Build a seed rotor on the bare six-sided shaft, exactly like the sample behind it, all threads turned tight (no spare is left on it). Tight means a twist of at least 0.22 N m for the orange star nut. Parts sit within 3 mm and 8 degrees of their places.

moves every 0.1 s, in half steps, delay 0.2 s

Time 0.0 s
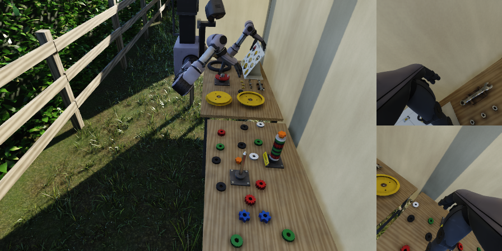C539 R563655569500600500600500491096t515488623i526605624m505606625r484606622l460602603e493649520 L656682754500600500400500509096t515512623i526395624m505394625r484394622l460398603e585698748

hold
Lm500502500
Lm500519499r501511501l500502501
Lm500544485r504542494l505524507
Lm500555462r505563467l511553495
Li500501500m500541456r503551447l512560467
Lm500518469r501522457l507538454
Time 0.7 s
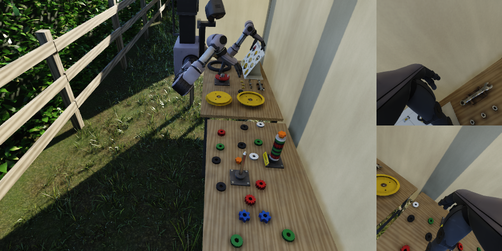C539 R563655569500600500600500491096t515488623i526605624m505606625r484606622l460602603e493649520 L656682754500600500400500509080t515512623i526395624m505439609r488437614l466425610e585698748

Lr500504479l502510466
Li500499500m500501494r500501493l499499485
Lm500500495r500500495l500499493
R500496500e500496500 L500496500
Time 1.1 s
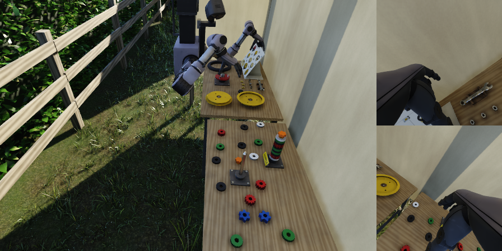C539 R563655569500600500600500491096t515488623i526605624m505606625r484606622l460602603e493649520 L656682754500600500400500509071t515512623i526395624m505457578r489461570l473462564e585698748

R500484500e500484500 L500484500e500484500
R500470500e500470500 L500470500e500470500
R500456500e488448504 L500456500e501458498
R502448501e467424512 L500448500e505450498
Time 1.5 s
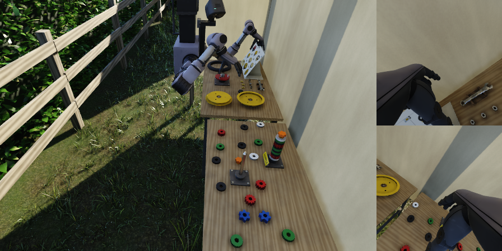C539 R563650569500600500600500491096t515488623i526605624m505606625r484606622l460602603e492645520 L656678754500600500400500509072t515512623i526395625m505457574r489460566l473462559e585695748

R500446500e469424511 L500446500e505450498
R500454500e490446504 L500454500e503454499
R502458501e503460499 L500460500e500460500
R502462501e505464498 L500462500e497460501
